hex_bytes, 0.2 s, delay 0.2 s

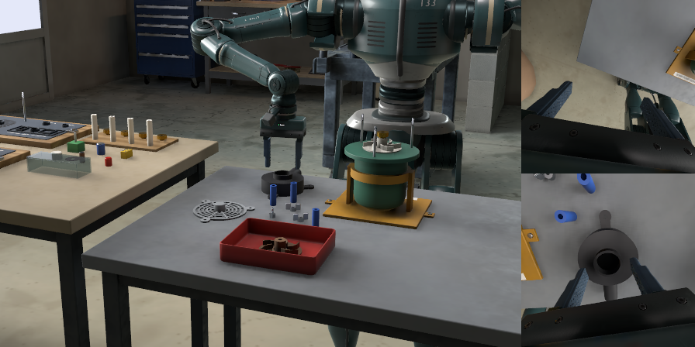R 58 526 1815, 0 100 0, -97 0 23, 68. L 685 289 1665, 0 100 0, -97 0 24, 110. Base. Camera 599, 0 29 96, 100 0 0

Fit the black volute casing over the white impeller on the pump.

80180089580080080062A800800800800800800000800800800
